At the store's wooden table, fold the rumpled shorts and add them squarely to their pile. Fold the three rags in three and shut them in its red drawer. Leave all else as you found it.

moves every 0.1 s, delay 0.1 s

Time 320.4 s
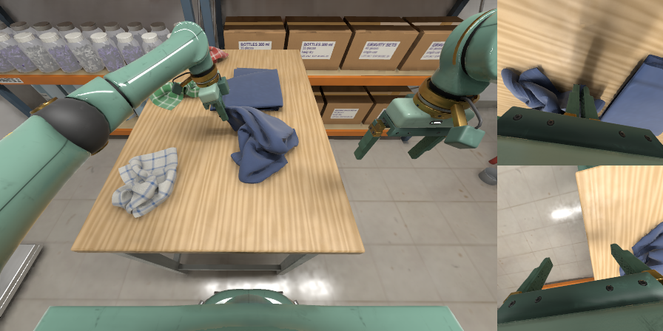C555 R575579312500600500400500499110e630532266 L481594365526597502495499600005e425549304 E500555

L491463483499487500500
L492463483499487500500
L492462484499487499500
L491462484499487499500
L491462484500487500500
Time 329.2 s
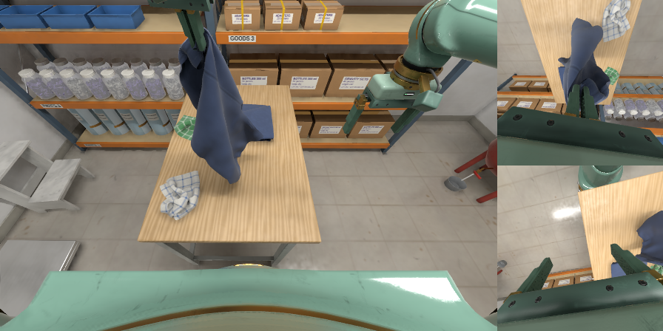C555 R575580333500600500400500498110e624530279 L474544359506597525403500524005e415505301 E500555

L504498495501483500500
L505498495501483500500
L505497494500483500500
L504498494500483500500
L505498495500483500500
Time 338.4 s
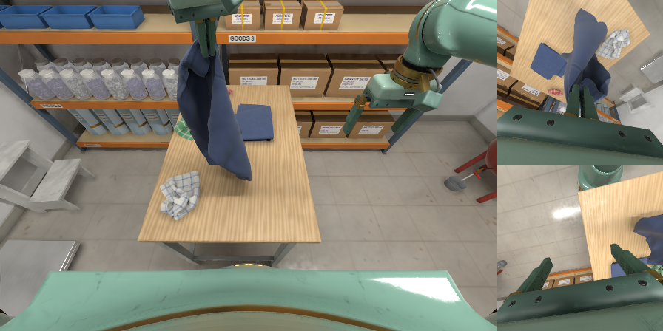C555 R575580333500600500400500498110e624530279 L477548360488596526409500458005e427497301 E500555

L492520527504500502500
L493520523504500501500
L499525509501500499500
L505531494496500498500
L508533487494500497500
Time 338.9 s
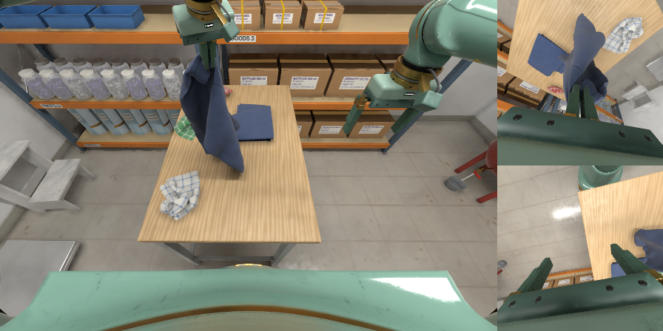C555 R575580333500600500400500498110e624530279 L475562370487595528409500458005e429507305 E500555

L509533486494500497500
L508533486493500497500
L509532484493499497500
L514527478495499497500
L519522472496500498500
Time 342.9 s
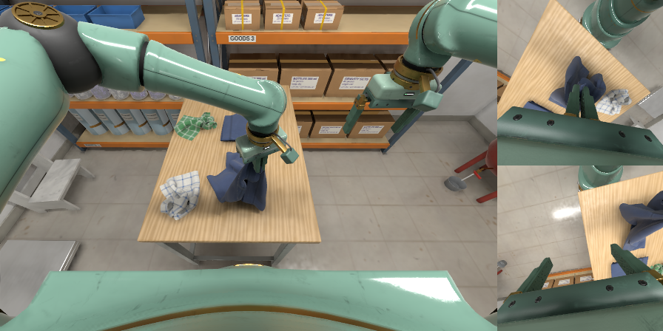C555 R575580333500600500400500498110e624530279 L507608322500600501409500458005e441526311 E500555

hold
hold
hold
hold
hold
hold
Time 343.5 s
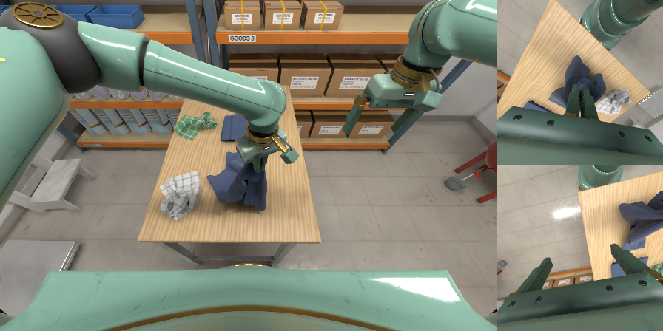C555 R575580333500600500400500498110e624530279 L507608322500600501409500458005e441526311 E500555

hold
hold
hold
hold
hold
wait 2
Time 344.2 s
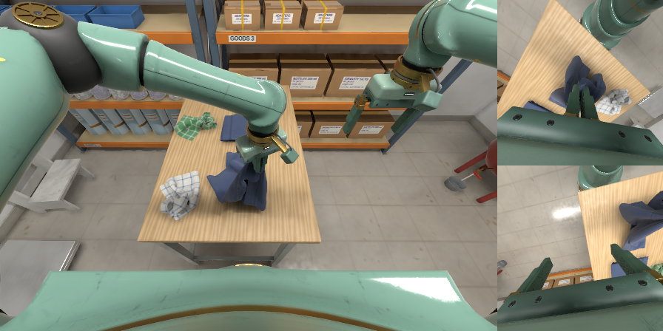C555 R575580333500600500400500498110e624530279 L507608322500600501409500458005e441526311 E500555

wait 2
R499501500 L500498499
R499504500e500503501 Le500500500
R500506499e500506500 Le499502500
R500508499e501509500 Le499503500
R500511500e500512501 Le498503500
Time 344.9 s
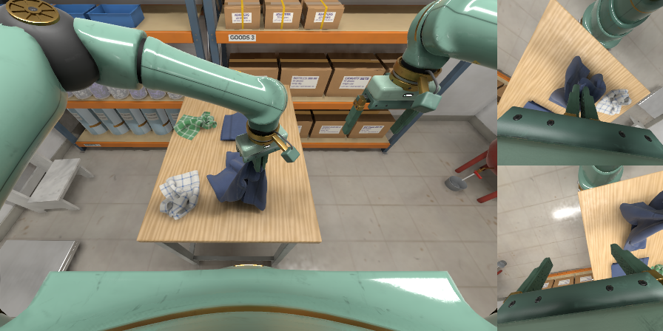C555 R575580333500600500400500499110e624529279 L508605322500600501409500458005e441524311 E500555

R500513500e500513501 Le498503500
R500515499e501515501 L500498500499500500500e498504500
R500517499e501518501 Le498505500
R500518499e501519502 Le498506500
R500519500e501520502 Le498506500
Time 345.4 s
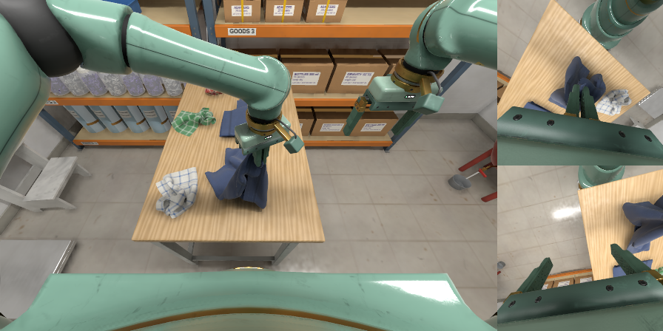C555 R575581331500600500400500498110e624529278 L508597321500600500409500458005e440519310 E500555

R500521500e501520502 Le498506500
R500521499e501519502 Le498506500
R500521499e501520502 Le498506500
R500519499e501518502 L500499499e498505499
R500518499e501519502 Le498506499
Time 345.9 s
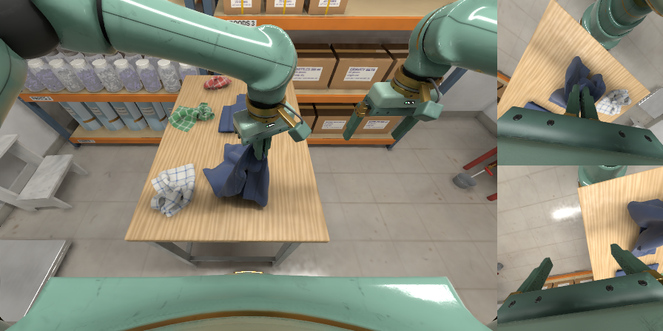C555 R575583329500600500400500499110e625530277 L507587318500600500409500458005e438512307 E500555

R500518499e501521502 Le499509500
R500518500e501520503 Le498508500
R499517500e501519503 Le498507499
R499515499e501518502 Le498507499
R500512499e501515502 Le499506500
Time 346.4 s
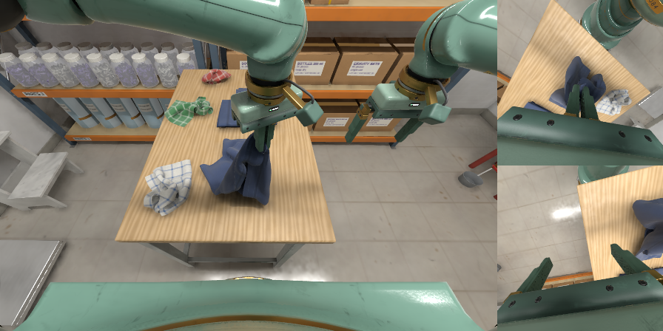C555 R575581326500600500400500498110e626530274 L508574315500600500409500458005e437505304 E500555

R500510499e501512501 Le499505500
R500508499e501509501 L500500499e500503500
R500506499e501507501 Le500503500
hold
hold
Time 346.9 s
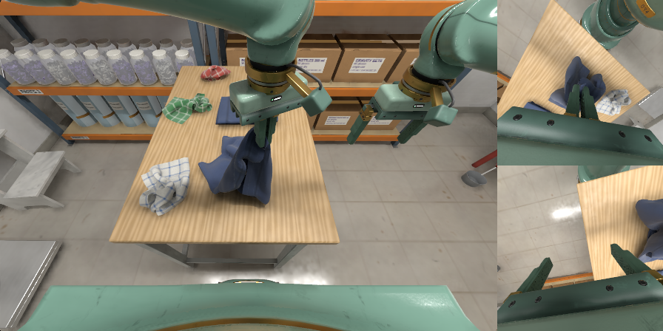C555 R575580324500600500400500499110e626530273 L507570313500600500409500458005e437502302 E500555

hold
hold
hold
hold
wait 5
L496507507500503500500
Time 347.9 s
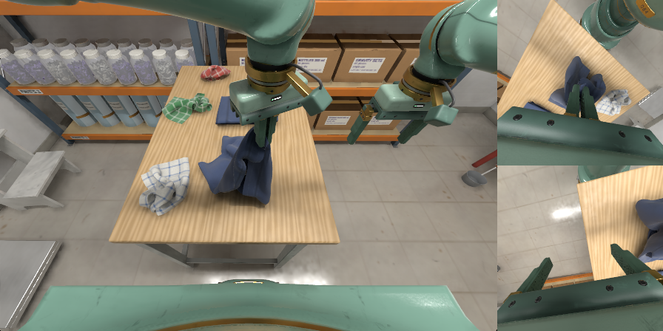C555 R575580324500600500400500498110e626530273 L507570313500600500409500458005e437502302 E500555

L493515514500506500500
L492518517500507500500
L492517517501507500500
L492516516501507500500
L492516516501508500500
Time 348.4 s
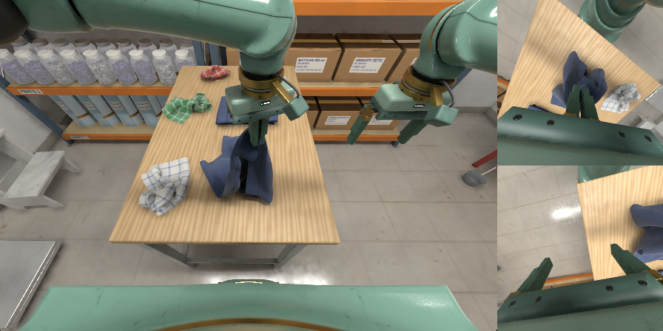C555 R575580324500600500400500498110e627530273 L504577320500600500405500468005e435510305 E500555

L490517518502509500500
L487517519503511500500
L486516520504511500500
L486516520505511500500
L486516519505511500500
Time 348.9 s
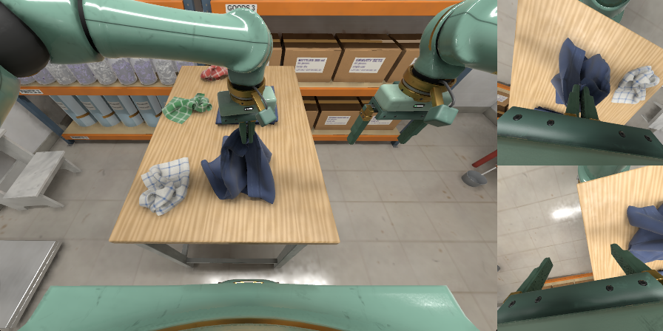C555 R575580324500600500400500498110e627530273 L498587331500600503401500485005e430519307 E500555

L487516519504511500500
L487516519504512500500
L486516519504512500500
L486516520504511500500
L486517520504511500500
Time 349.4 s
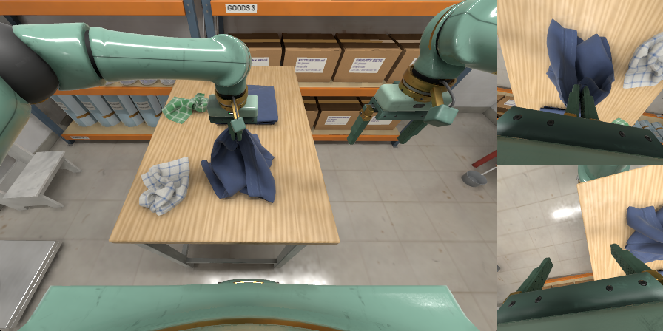C555 R575580324500600500400500499110e626530273 L491596342502599510400501508005e424529308 E500555

L485519519504511500500
L483520519504511499500
L482520519504512499500
L482520519504511499500
L483521519504511499500
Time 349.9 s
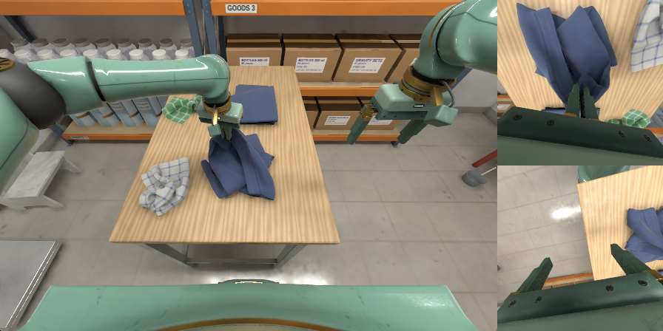C555 R575580324500600500400500498110e627530273 L482608354506598516405501531005e418542306 E500555

L483521519503512498500
L483520519503512498500
L482520519504511499500
L482520519504511499500
L484519517504510499500
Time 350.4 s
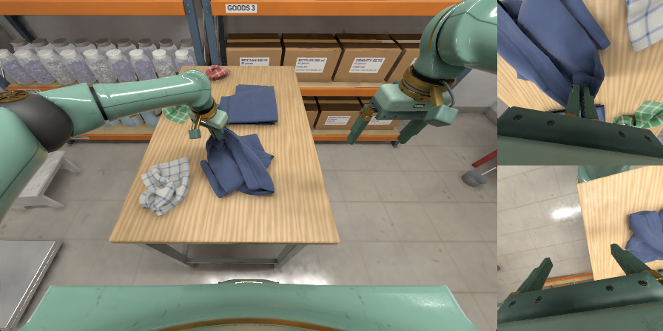C555 R575580324500600500400500498110e627530273 L473619364512597519413501549005e415550304 E500555

L491511511503506499500
L497503503
L500499500
L500499499500501500500
hold
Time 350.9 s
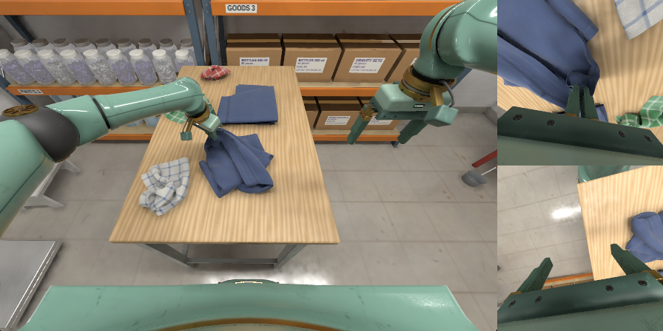C555 R575580324500600500400500499110e626530273 L469624369515597522418500557005e415554303 E500555

hold
hold
hold
R494505496503493499495
R487510493506487498490
R484512492507485498500
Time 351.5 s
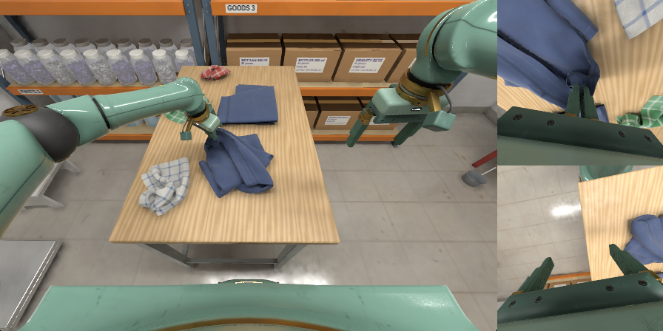C555 R573582323501600503400501491100e627531273 L469624369515597521418500558005e415554303 E500555

R484512492507484498495
R485512492507484498500
R485512492507485498495
R484512493507485499500
R484512493507484499495
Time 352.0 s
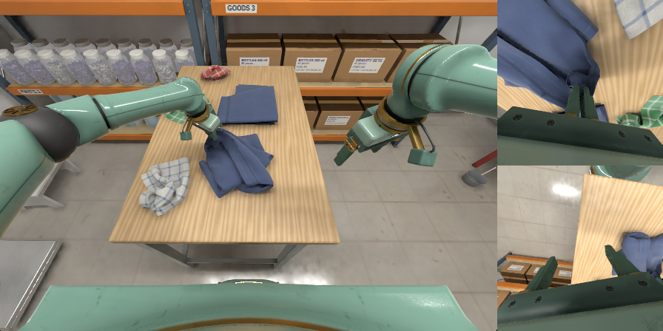C555 R563590319502598519409509460090e626536274 L469624369515597521418500558005e415554303 E500555

R484512492507485498500
R484512492507485498495
R484511492507484498500
R484511492507485498495
R484512492507485498500
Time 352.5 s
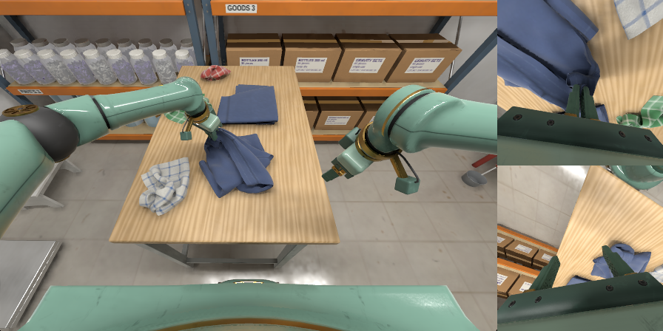C555 R555596315498595532425519437075e625542276 L469624369515597521418500558005e415554303 E500555

R484512492507484498495
R484511492507485499500
R487509494506488499500
R493505497503493499500
hold
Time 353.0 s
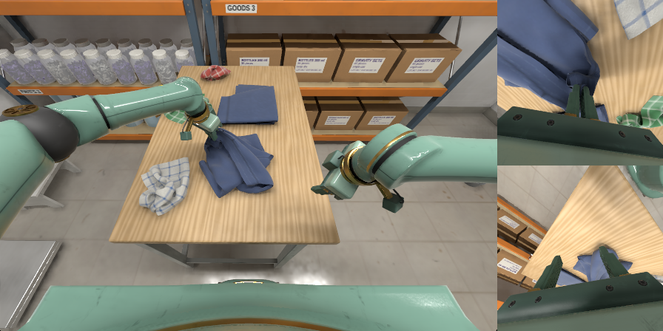C555 R548602312492591540442529424070e623547277 L469624369515597521418500558005e415554303 E500555

hold
hold
R492507502503495499497
R484515505506489497495
R481518506507486496500 L500500500
R482517506508486496500
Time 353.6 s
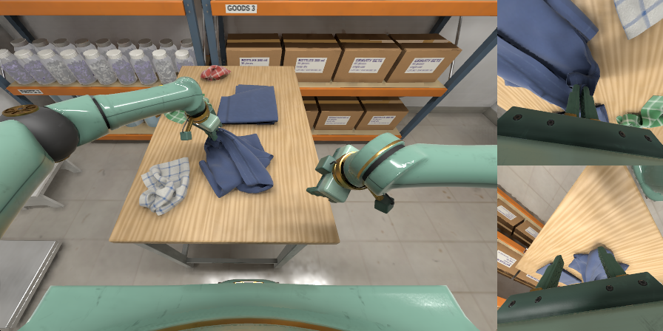C555 R543606313490589544452535420065e619553280 L469624369515597521418500558005e415554303 E500555

R482517506508486496500
R482517506507486496495
R481517506507486496500
R481516505508486496500
R482513501509487496500
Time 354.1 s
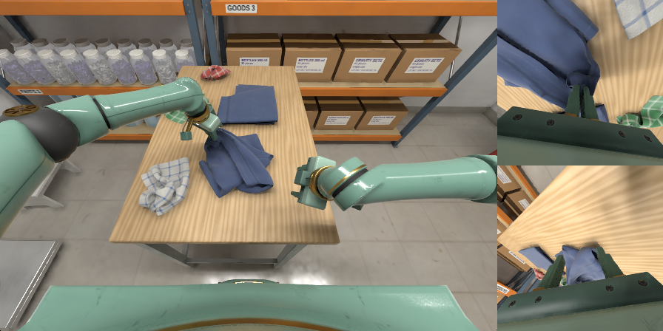C555 R533616317484583553477549416060e613562284 L469624369515597521418500558005e415554303 E500555

R483509496509488496496
R483507495509488496500
R483507495509488495500e488510506
R483507495510489495500e487510506
R483507495510489496496
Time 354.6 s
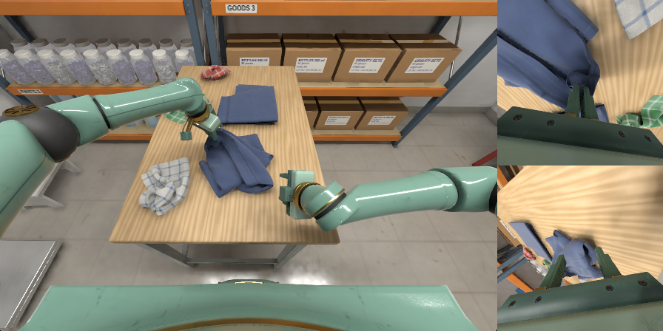C555 R524621316478576561499562422056e607567286 L469624369515597521418500558005e415554303 E500555

R483507495509488496500
R483507495509488495500
R483507495509489495500
R483507495508490496500
R490504496505493498500
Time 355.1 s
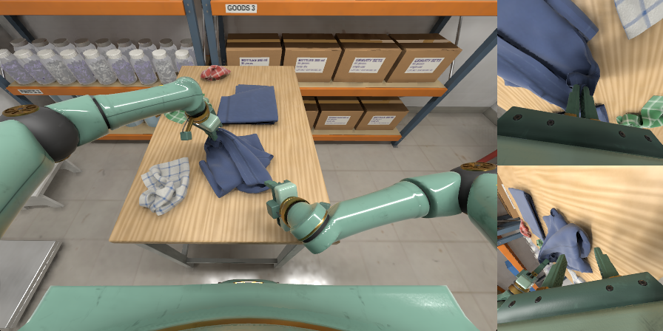C555 R515625313471567568521574437052e600572288 L469624369515597521418500558005e415554303 E500555

R497501498502498499497
R500500499500500500497
hold
R500499500
hold
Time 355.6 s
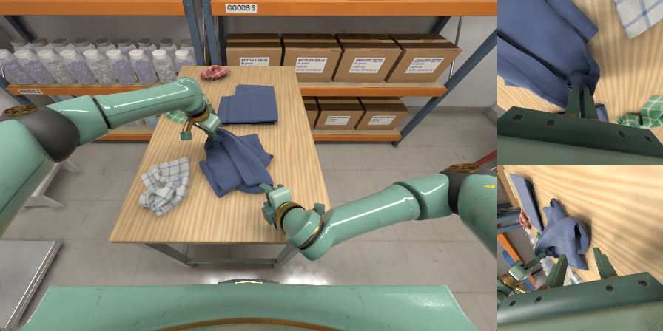C555 R512626312468564569526576441049e598574288 L469624369515597521418500558005e415554303 E500555

hold
R492506510506500502497e493504503
R485513521511500505493e485510503
R482515525512500506500e483513502
R483514523511500505500e483512501
R487509519507500503500e486507502
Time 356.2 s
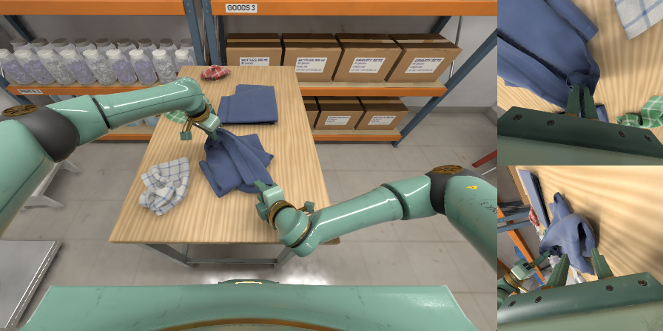C555 R507631320465553577522585451042e593577289 L469624369515597521418500558005e415554303 E500555

R492503516e491500504
R494501514e493497506
R494501514e493496506
R493501514e492496506
R493500512e493497505
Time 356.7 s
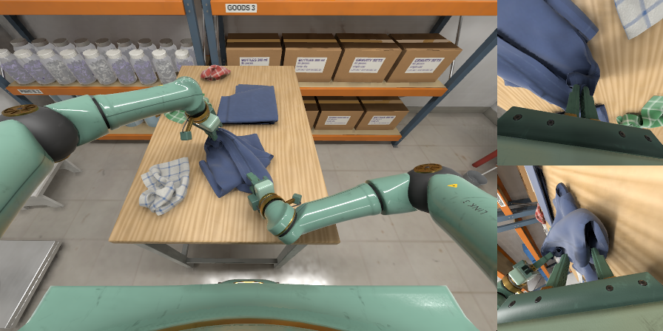C555 R502634329463547580520588457042e587578292 L469624369515597521418500558005e415554303 E500555

R497500507e496498503
hold
hold
hold
hold
R500500500500500500489
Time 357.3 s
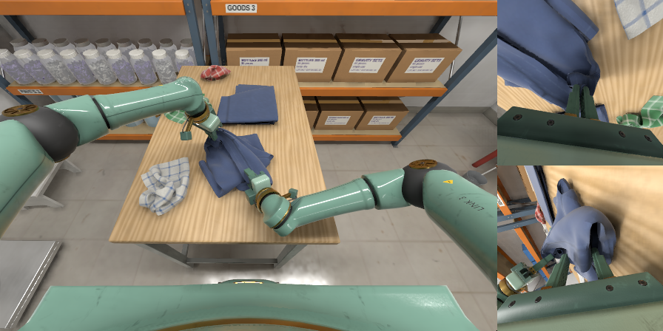C555 R500634333463548580520588457042e585577293 L469624369515597521418500558005e415554303 E500555

R500500499
hold
hold
R500500500501500500490
R500500499
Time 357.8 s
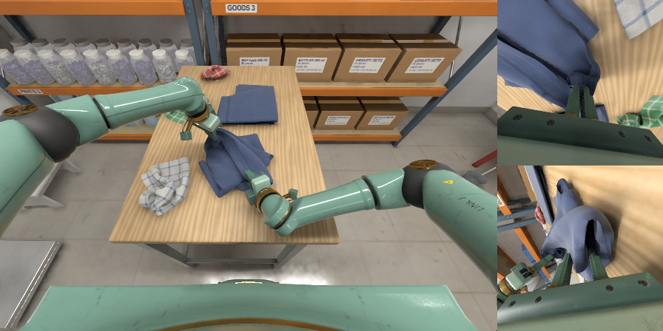C555 R500634333463548580520588457031e585577293 L469624369515597521418500558005e415554303 E500555

R500500499500500500490
R500500499
R501500499500500500497
hold
R500500499500500500495
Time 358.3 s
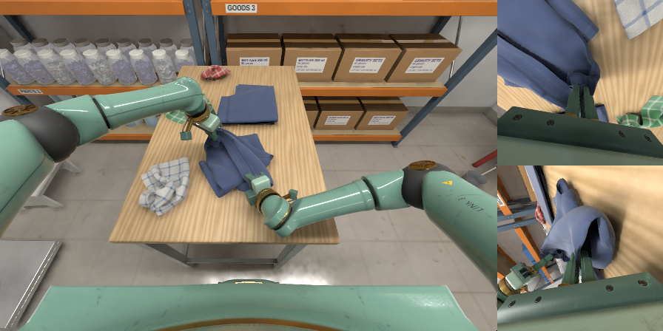C555 R500634332463547580520588457006e585577293 L469624369515597521418500558005e415554303 E500555

hold
R500500499
hold
hold
R505484500498498503500 L501488499500498500500
R509468501496496505500 L501476498500495500500
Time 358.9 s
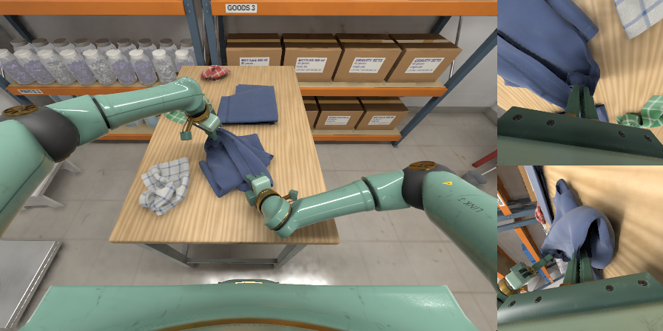C555 R500634332463548580519588457003e586578293 L469623369515597521418500557005e415554303 E500555

R511461501495495506500e527467506 L501471497500495500500
R511461501495496506500e525466504 L501473496500495500500
R510462501495496506500e525467501 L501473497500495500500
R510462501495495506500e525467498 L501472498500494500500
R511462501495495506500e524466495 L501472497500494500500
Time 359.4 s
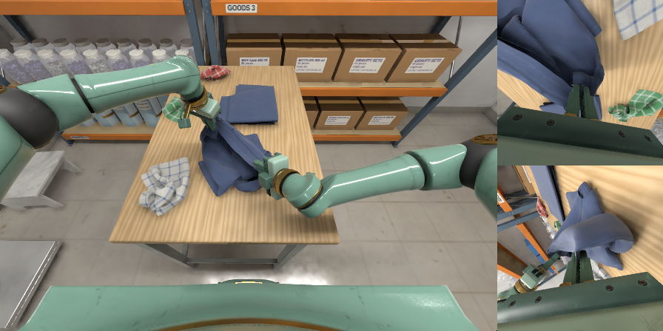C555 R507611333450550571513585449003e602558294 L469607367512596523412500547005e412544304 E500555

R512461502495496506500e523465493 L502471496500494500500
R513461505494497506500 L502468494501494500500
R516460509493498506500 L502464492502493500500
R517459511493499507500 L503461491502492499500
R517459511493499507500 L503460490502492499500
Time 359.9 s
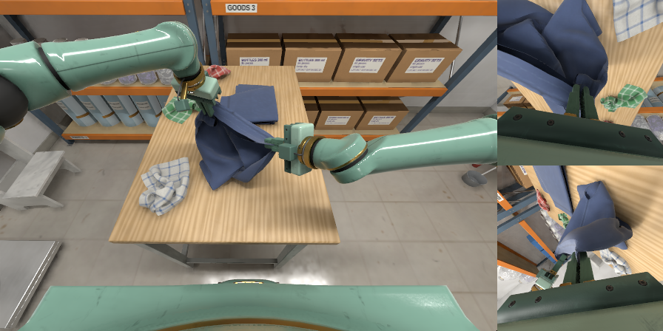C555 R514592336441551563507580441003e612542290 L471591364510596526407500537005e409536303 E500555

R517459511493499506500 L503460490502492500500
R517459510493499506500e511457483 L503461490502492500500
R517460510493499506500 L503461491502492499500
R516461510493499506500 L502462491502493499500
R512472507494499504500 L501473493501495500500
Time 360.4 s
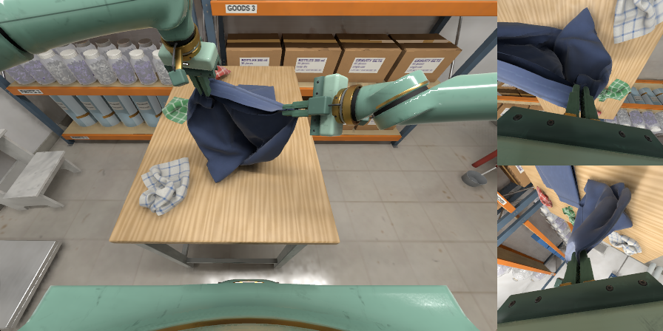C555 R523570342433551555498572431003e620521281 L472570359508595532403500523005e408523302 E500555

R508483504497500502500 L500484497500496500500
R506490503498500501500 L499489498501497500500
R505491502497500501500 L499490498501497501500
R505491501 L499489498501497501500
R505490504499502500500e494485495 L499489498501497500500
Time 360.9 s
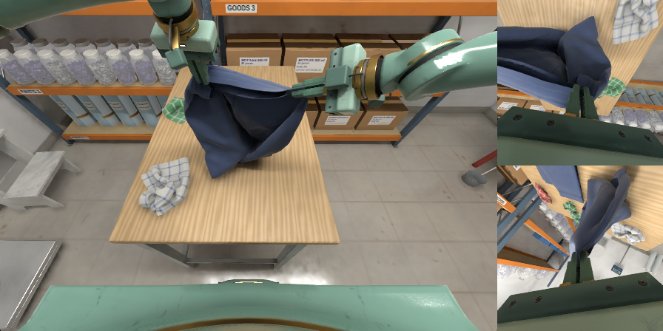C555 R526560345430550551495568427003e617504276 L473562357506594533402500518005e408516300 E500555

R505490506499502501500e511516497 L498489498501497500500
R508486503496500501500e524538495 L498484498501497501500
R511474500493499502500e522534492 L500470497502496501500
R512462501492499504500e511516493 L499457496503495500500
R510457502491499504500 L497453496503494500500
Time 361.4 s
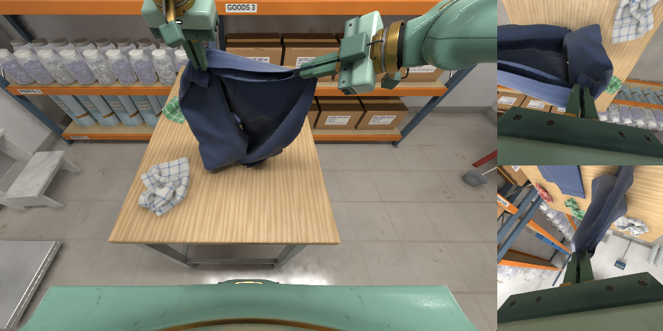C555 R529549347428549548491562422003e622510273 L474550355505593535401501513005e409510299 E500555

R510457503491500503500 L496453496504494501500
R512458505491500503500 L496453497504494501500
R513457505491500504500 L496453497503493501500
R513457505491501503500e496495503 L495453497503493502500
R513464504492501502500e495498506 L494460498503494502500
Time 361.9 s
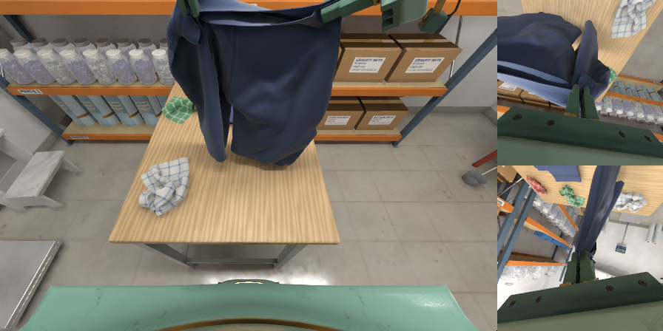C555 R533524350422549539487548413003e621510273 L475525352504592540400502506006e413496293 E500555

R510482502e498500503 L493478499
Re501501499 L492493502502496502500
R508502501499502498500
hold
hold
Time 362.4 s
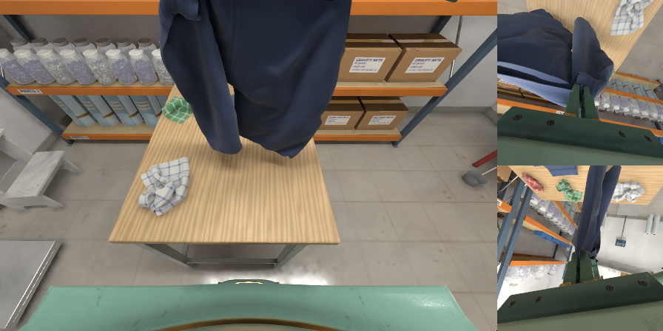C555 R533517351420548536486543411003e620509275 L476517351503591542400502503006e417490291 E500555

hold
hold
hold
hold
hold
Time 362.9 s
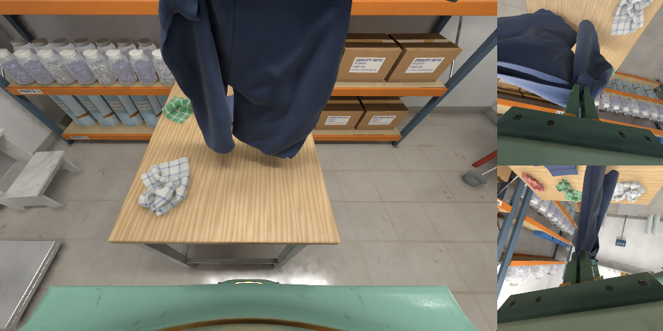C555 R533517351420548536485543411003e620509275 L476517351503591542400502503006e417490291 E500555

hold
hold
hold
hold
hold
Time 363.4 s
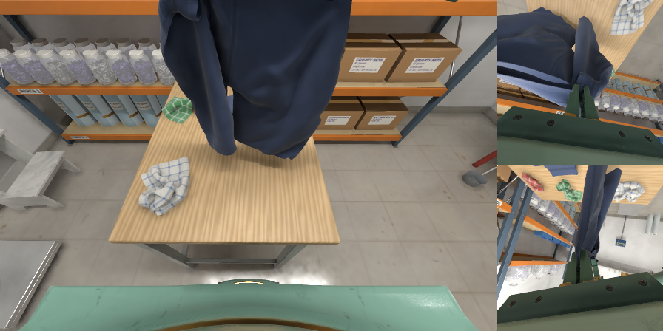C555 R533517351420548536485543411003e620509275 L476517351503591542400502503006e417490291 E500555

hold
hold
hold
hold
hold
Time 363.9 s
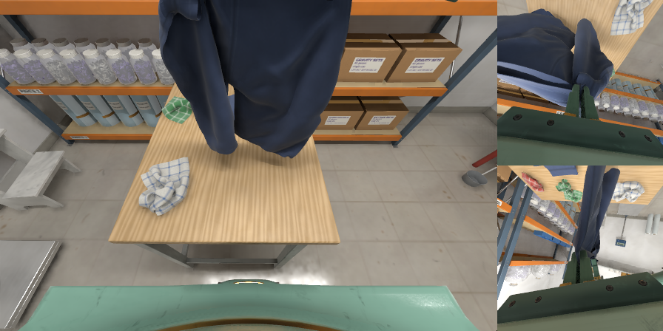C555 R533517351420548536485543411003e620509275 L476517351503591542400502503006e417490291 E500555

hold
hold
hold
hold
hold
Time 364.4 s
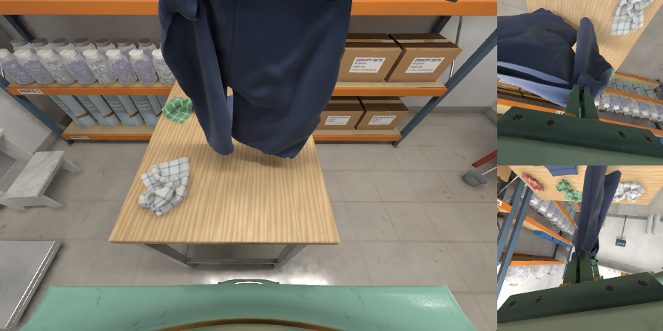C555 R533517351420548536485543411003e620509275 L476517351503591542400502503006e417490291 E500555

hold
hold
hold
hold
hold
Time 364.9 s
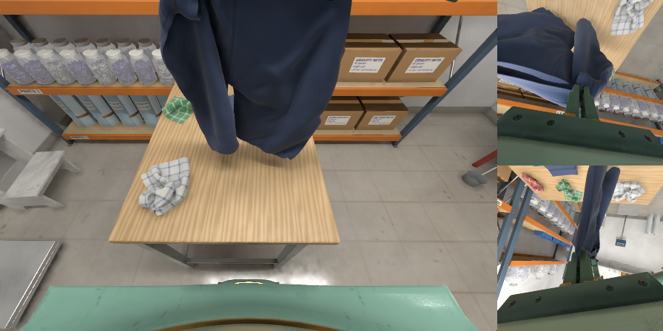C555 R533517351420548536485543411003e620509275 L476517351503591542400502503006e417490291 E500555

hold
hold
hold
hold
hold
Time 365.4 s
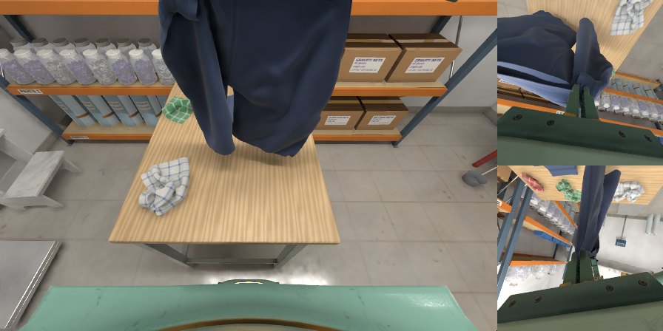C555 R533517351420548536485543411003e620509275 L476517351503591542400502503006e417490291 E500555

hold
hold
hold
hold
hold
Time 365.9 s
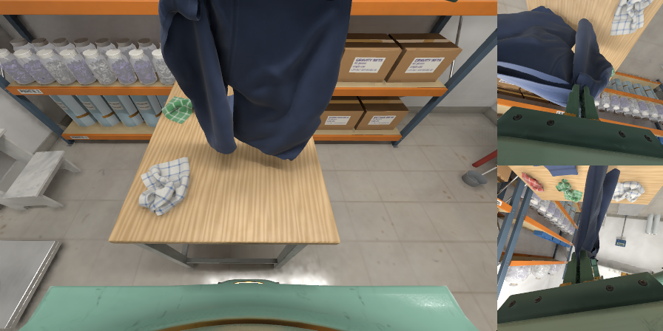C555 R533517351420548536485543411003e620509275 L476517351503591542400502503006e417490291 E500555

hold
hold
hold
hold
hold
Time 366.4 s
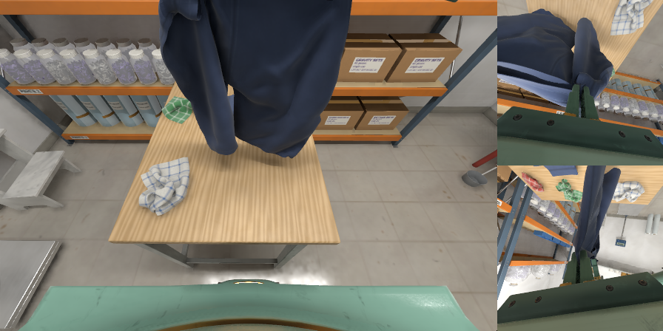C555 R533517351420548536485543411003e620509275 L476517351503591542400502503006e417490291 E500555

hold
R502502500 L498499502
R497502500e498504505 L503499502
R499502500 L502499502
R501503499
